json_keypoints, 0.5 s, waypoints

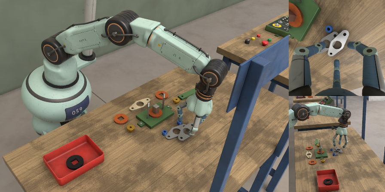R 581 93 55, -18 -1 -98, 98 10 -18, 64, tips 0 -41 147, 34 20 147, -35 19 147. Base. Camera 911 -649 791, -47 63 -61, 78 62 5
{"arm": {"points": [602.6, 94.9, 172.7, 540.0, 89.3, 62.2, 622.4, 97.4, 47.1], "thumb": [0.0, -40.7, 147.2], "index": [34.4, 19.8, 147.3], "middle": [-34.7, 19.5, 147.3]}, "base": [0.0, 0.0, 0.000]}

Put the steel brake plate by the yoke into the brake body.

{"arm": {"points": [590.2, 93.8, 144.7, 532.6, 90.8, 29.9, 623.4, 96.5, 20.6], "thumb": [0.0, -43.0, 147.0], "index": [38.0, 22.1, 147.0], "middle": [-38.4, 21.4, 147.0]}, "base": [-0.1, 0.0, 0.000]}
